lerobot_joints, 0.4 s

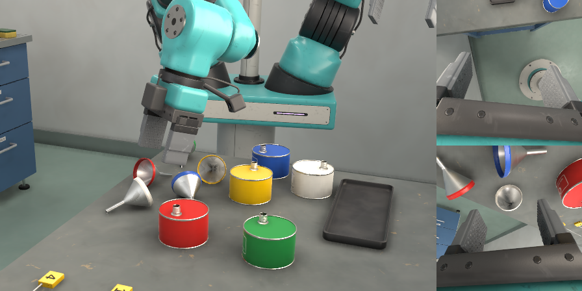R joints -18 62 71 -43 57 94, 794 -77 92, 17 -23 -96, 77 64 -2, 71. L joints -3 5 126 -17 24 164, 506 309 277, 44 -21 -88, -47 -88 -3, 94. Camera 1622 102 382, -94 -11 -32, -12 99 3
{"right_j1.pos": -18.0, "right_j2.pos": 61.7, "right_j3.pos": 70.9, "right_j4.pos": -43.0, "right_j5.pos": 56.7, "right_j6.pos": 93.9, "right_grip.pos": 76, "left_j1.pos": -2.5, "left_j2.pos": 4.9, "left_j3.pos": 126.0, "left_j4.pos": -17.5, "left_j5.pos": 24.3, "left_j6.pos": 163.6, "left_grip.pos": 100}

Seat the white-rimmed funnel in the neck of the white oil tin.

{"right_j1.pos": -14.8, "right_j2.pos": 65.6, "right_j3.pos": 72.2, "right_j4.pos": -53.5, "right_j5.pos": 52.4, "right_j6.pos": 102.0, "right_grip.pos": 76, "left_j1.pos": -2.5, "left_j2.pos": 4.9, "left_j3.pos": 126.0, "left_j4.pos": -17.5, "left_j5.pos": 24.3, "left_j6.pos": 163.6, "left_grip.pos": 100}
